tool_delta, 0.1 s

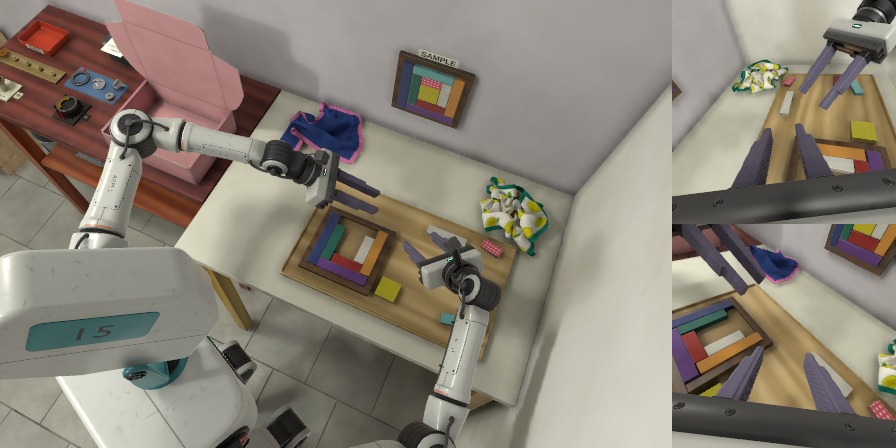R 208 1041 497, -26 65 72, 94 1 34, 62. L 92 1002 589, 83 54 -11, -13 0 -99, 36. Base. Camera 1131, 0 89 47, 100 0 0

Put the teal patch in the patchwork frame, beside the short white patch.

R488538484485500512500 L515536533498500501500 B500500500
